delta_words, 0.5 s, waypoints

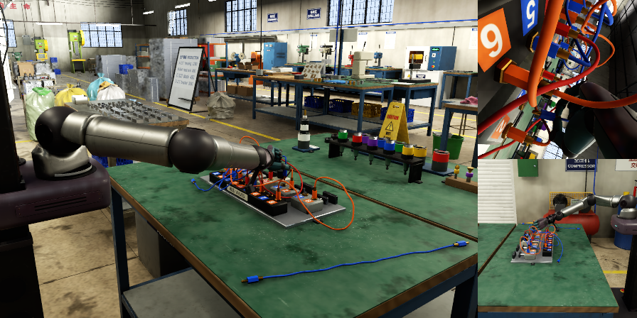R 167 398 1298, 85 34 40, -42 0 91, 0, tips 16 37 107, 20 53 108, 6 46 61, -10 44 55, -22 42 50. Base. Camera 510, 0 27 96, 100 0 0

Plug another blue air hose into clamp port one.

R down 8 away 4 tipaway 0 open 1t502513493i501488493m500499500r500500501l500500500 B500500500
